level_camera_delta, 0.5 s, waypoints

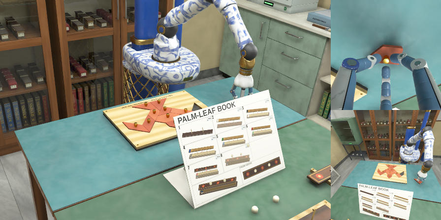R 391 808 1512, 0 100 0, 76 0 -65, 21, tips 0 -19 146, 16 9 147, -16 10 146. Base. Camera 849, 2 50 87, 100 -4 0

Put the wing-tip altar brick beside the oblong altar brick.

R500510500500500500487t500508499i492495497m508495498 B500500500
